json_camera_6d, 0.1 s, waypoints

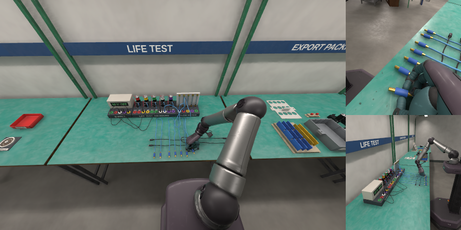R 143 261 830, 10 93 36, -97 16 -15, 7, tips 19 31 106, 18 61 107, 7 44 74, -10 40 66, -21 39 59. Base. Camera 785, 0 -67 -74
{"arm": {"position": [0.143, 0.261, 0.830], "rotation": [0.201, 0.339, -0.919, -0.975, 0.163, -0.153], "gripper": 0.007, "thumb": [0.019, 0.031, 0.106], "index": [0.018, 0.061, 0.107], "middle": [0.007, 0.044, 0.074], "ring": [-0.010, 0.040, 0.066], "little": [-0.021, 0.039, 0.059]}, "base": [0.000, 0.000, 0.000]}

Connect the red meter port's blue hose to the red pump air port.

{"arm": {"position": [0.145, 0.264, 0.832], "rotation": [0.197, 0.337, -0.921, -0.975, 0.167, -0.147], "gripper": 0.001, "thumb": [0.018, 0.038, 0.103], "index": [0.019, 0.054, 0.104], "middle": [0.007, 0.044, 0.073], "ring": [-0.010, 0.040, 0.065], "little": [-0.021, 0.039, 0.059]}, "base": [0.000, 0.000, -0.001]}
